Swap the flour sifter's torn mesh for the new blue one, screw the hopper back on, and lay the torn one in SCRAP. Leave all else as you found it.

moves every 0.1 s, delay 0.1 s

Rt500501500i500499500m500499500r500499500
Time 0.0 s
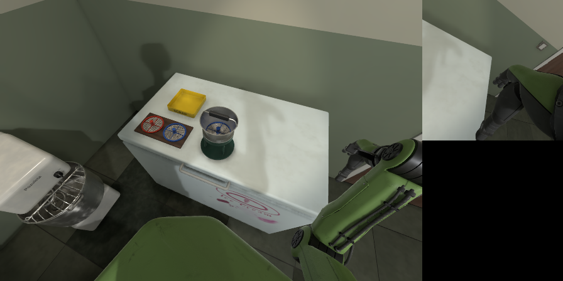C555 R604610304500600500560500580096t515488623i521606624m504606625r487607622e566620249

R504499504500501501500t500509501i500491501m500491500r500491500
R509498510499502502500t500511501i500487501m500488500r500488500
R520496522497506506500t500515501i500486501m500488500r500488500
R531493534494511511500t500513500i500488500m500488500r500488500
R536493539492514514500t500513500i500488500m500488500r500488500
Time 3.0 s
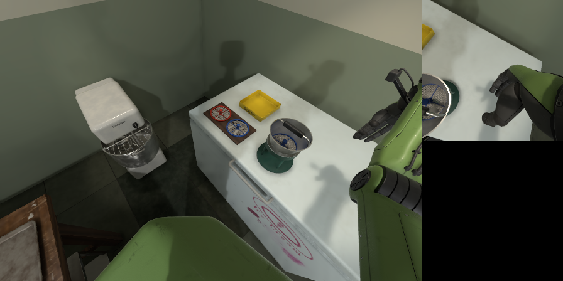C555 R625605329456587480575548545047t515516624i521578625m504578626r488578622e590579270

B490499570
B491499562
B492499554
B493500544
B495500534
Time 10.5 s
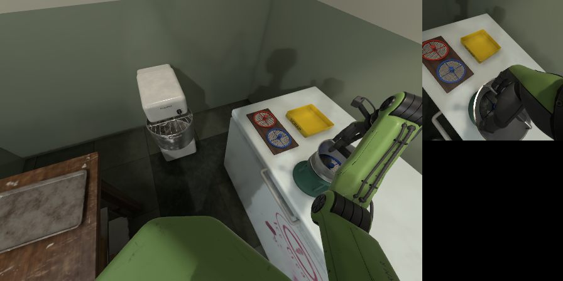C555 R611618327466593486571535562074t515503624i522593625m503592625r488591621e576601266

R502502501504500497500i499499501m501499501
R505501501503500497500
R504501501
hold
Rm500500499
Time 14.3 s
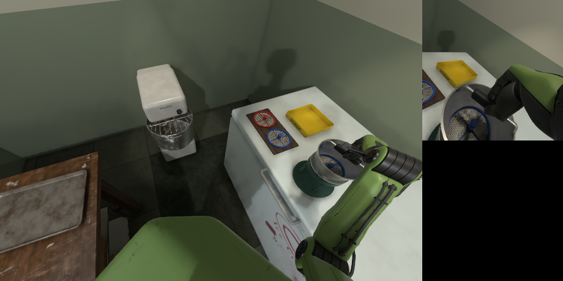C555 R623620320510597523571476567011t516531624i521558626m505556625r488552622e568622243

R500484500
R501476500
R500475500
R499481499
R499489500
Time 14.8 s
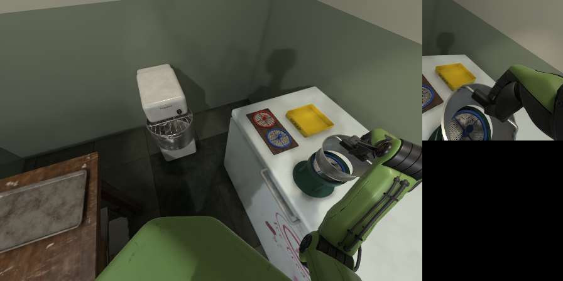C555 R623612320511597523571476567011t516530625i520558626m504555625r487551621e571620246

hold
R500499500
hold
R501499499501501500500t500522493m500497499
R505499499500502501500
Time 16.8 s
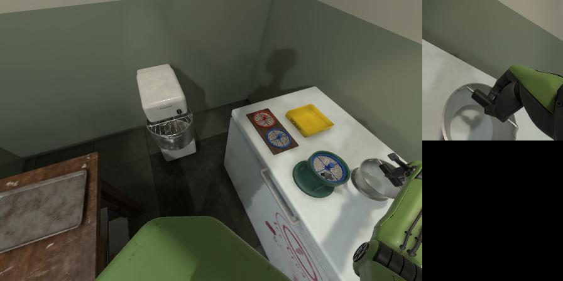C555 R676644309513597519592481534011t515530625i520558626m504555625r487551622e593606240

R501520499500499499500
R499514499
R499508500
R499504500500500500500
hold
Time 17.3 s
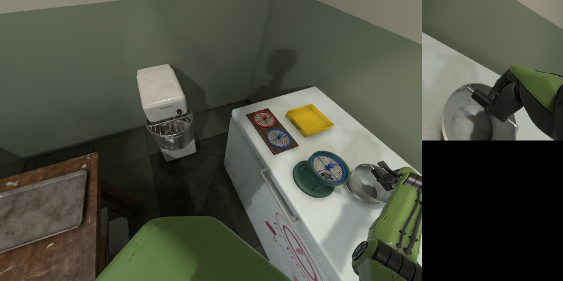C555 R677653308513597519592480535011t515530625i520558626m504555625r487551622e593606241

hold
hold
Rt499522492r501496498
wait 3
Rt500511497i500493498m500498499r500498499
Rt500500501i500499500m500499500r500499500
Rt500498500i500502500m500502500r500501500
R500499500t500498500i500503500m500503500r500503500
R499497500t500497499i500504500m500504500r500505500
R500493500t500494499i500509499m500510500r500512500
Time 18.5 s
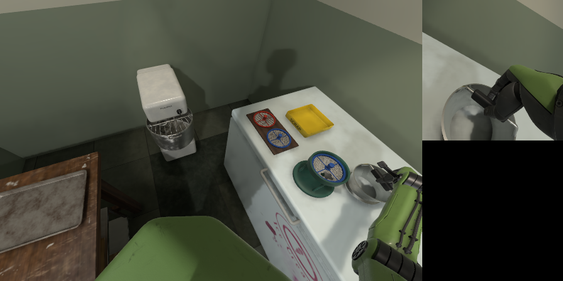C555 R677653309513597519592481535016t515528625i520561626m504557625r487553622e593606241

R500485500500501500500t500490499i500513499m500515500r501514500
R500479500t500494500i500510499
R499479500500501500500r500511500
R499484500500501500500i501501500
R500491500t500501500
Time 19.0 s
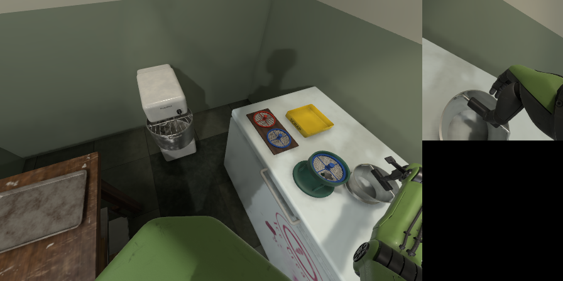C555 R676645309514597519592480534038t515520625i520573625m504573625r488570622e594606240

hold
hold
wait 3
Rt500497501i499505501m500496498r500499500
Rt500487502i498515502m501483487r501487493
Rt500476500i496526500m502471467r502470476
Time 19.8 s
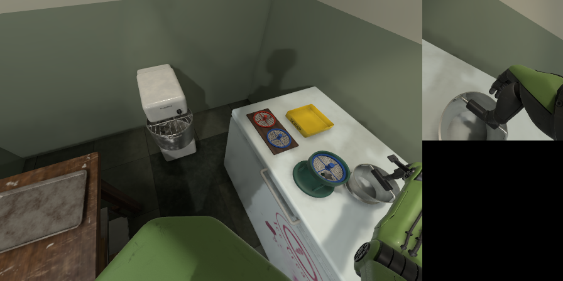C555 R677644309514597519592480533039t515519625i521576626m504571624r487573622e594606240

Rt500472498i495527497m502476458r503468455
Rt500479497m502488464r502481457
Rm501498480r501496470
hold
Rm500500497r500500494
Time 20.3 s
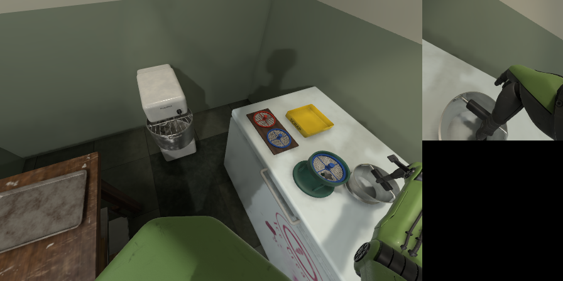C555 R677644309514597519592480533071t515489623i516605624m506544576r490540570e594606240

hold
hold
hold
R491498502501501502500t500501500i499496501
R480495504502502504500t500509501i499484501
R463492506504503507500t500513501i499483501
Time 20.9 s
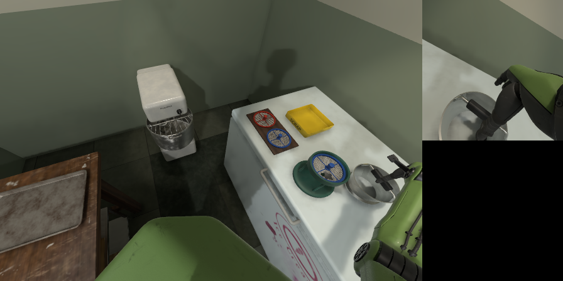C555 R675643309513597520593481533071t515488623i515605624m506544574r490540566e593607240

R449488508506506510500t500515501i500486501
R438486509508508514500t500513500i500488500
R435486510509510517500t500512500i500494500
R436489511508508517500t500507500i500496500
R439493513507506516500t500505500i500497500
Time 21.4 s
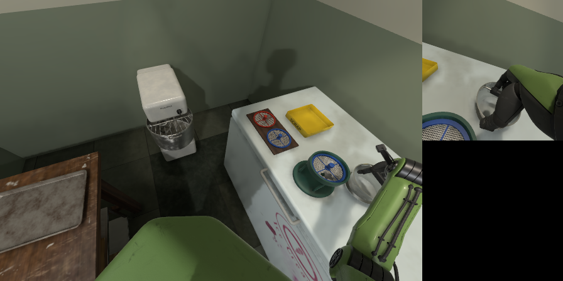C555 R650637313497595530598496521040t515508624i515582625m506544574r490540566e583616238

R447499513505502512500t500504500
R458504512504500509500t500509499i501490499m500500499r500500499
R472506509503499505500t500501500i500499500m500500501
R484506507502499503500t501509499i501491499m500500499
Rt500497500i500504500m500500501
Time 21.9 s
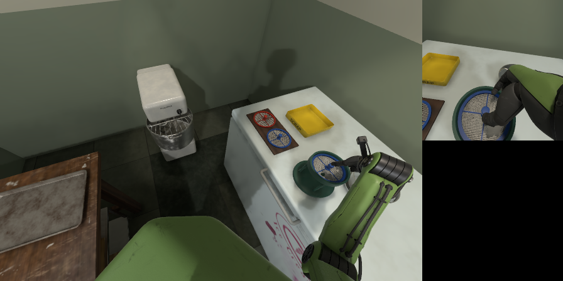C555 R626637318481590539598513517027t515517624i515575625m506544574r490540566e571622240

Rt500498500r500500501
hold
R499500500
R499501500t500504500i500496500
R499504500t500505500
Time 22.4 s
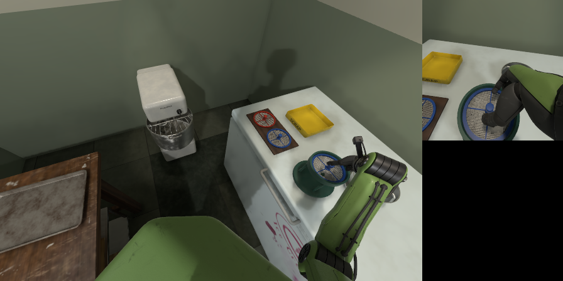C555 R624638319480590540597514518031t515515624i515579625m506544575r490540566e570622241

R500508500
R500515500500499500500t500504500i500496500
R500519500t500503500
R500517500t500503500i500497500
R500512500t500503500i500496500
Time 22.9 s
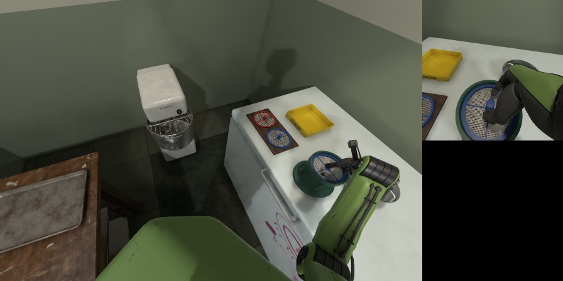C555 R624643319479590539597514518022t515521624i515573625m506544575r490540566e568624239

Rt500503500
Rt500504500i500497500
Ri500497500
R500500500t500504500i500497500
Rt500504500i500497500
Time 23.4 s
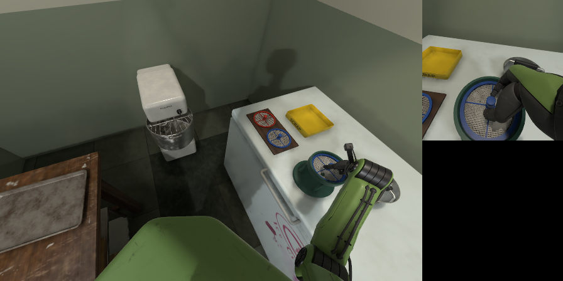C555 R623646319479590540597514518016t515525624i515569625m506544575r490540566e567624238

Ri500497500
Rt500504500i500497500
Rt500504500i500497500
Ri500497500
Rt500504500i500497500
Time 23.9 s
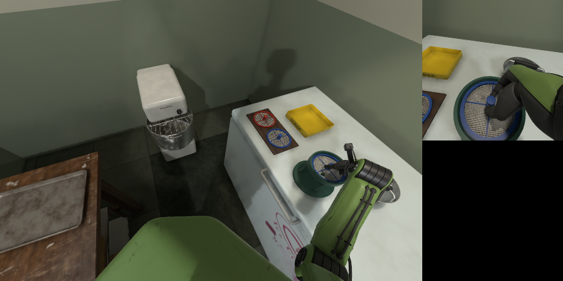C555 R624646319479590540597514518009t515530624i516565625m506544575r490540566e568624238

Rt500499500i500496500
Ri500498500
Rt500504499i500497499m500500499r500500499
Rt501510497i501494498m500500497r500500497
R500499500t500507498i500498499
R500497500i500497499m500500497r500500497
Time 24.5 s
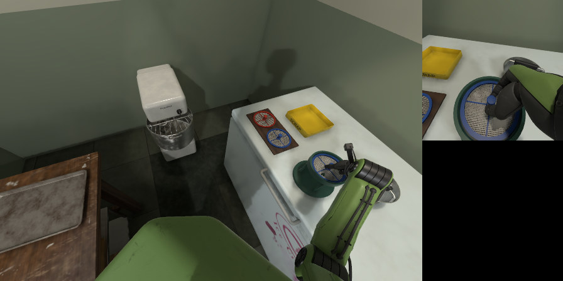C555 R623646319479590540597514518005t516532624i516562625m506544573r490540565e567624238

R500493500t500505499i500496499m500500497r500500497
R500487500m500500497r500500497
R500482500i501495499m500500497
R500482500m500500497r500501498
R500485500t500506499i501495499m500500497r500501498
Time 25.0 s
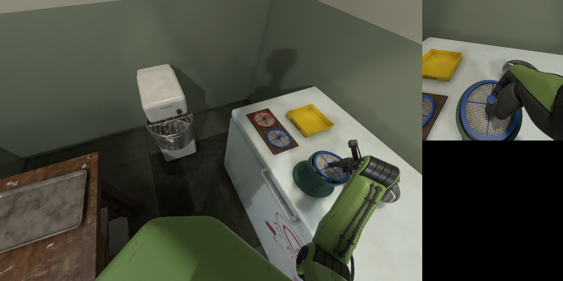C555 R623641319480590540597514518005t515533624i515562625m507544569r490540561e568623239

R500492500m500500497
R500497500i501494498r500501498
Rt501507498i501493498
Ri501492498
R500500499500500500500t501508498m500501499r500501499
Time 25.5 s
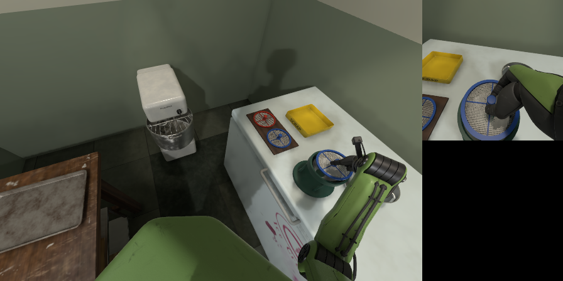C555 R624638319480590539597514518005t515533624i516562625m507544565r490542558e569622240

R502500494500502500500
R505500485500505500500m500501499r500501499
R511500470500511501500i501492498m500500499
R515500456500516501500t501508498r500500499
R519501444500520500500i501491497m500500499
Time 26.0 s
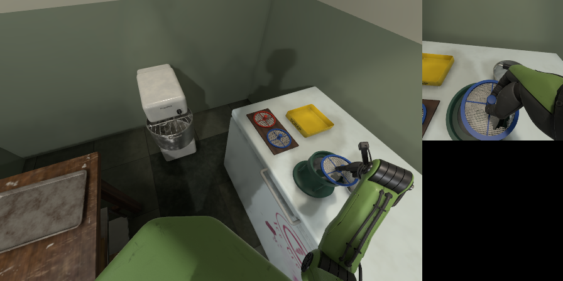C555 R627638311484590541599515508005t515533624i516562625m507545564r490543557e571624236

R520503440500522500500t501509497m500500499
R519510443500522500500t502511497i502490497
R517521450500519500500i502490497
R514537462499512500500
R511549473499506500500i501489497
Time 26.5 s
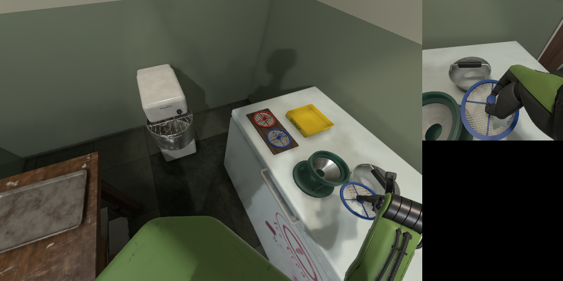C555 R636644284499589545595514473005t515534624i516561625m507545563r490543556e575626212

R507555482500500500500
R504554488500497500500
R502546493500496500500
R501535496500496500500
R500524498
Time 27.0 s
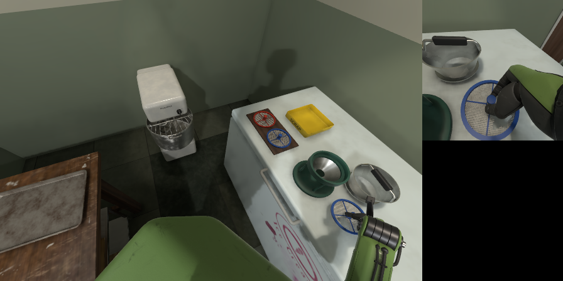C555 R639670276498590544595514474005t516533624i516561625m507545563r490543556e571627202

R500517499500498500500
R500510499
R500505499
R500502500
hold
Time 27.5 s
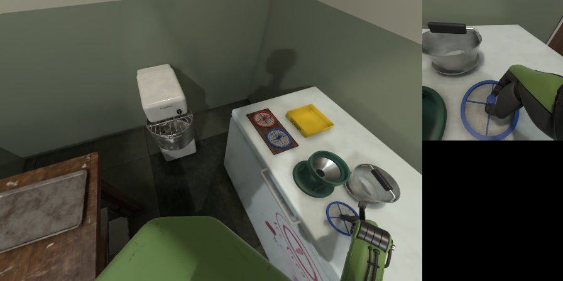C555 R639677276497590544596515477004t516534624i516561625m507545563r490543556e569628202

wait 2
R501499500t500506498i501494498
Rt499500500i500500501
Rt500498500i500502500
R500498500t500497500i500503500
R500494499t501496500i500503499
R502488498499500499500t500492500i500508500m500500502r500499502
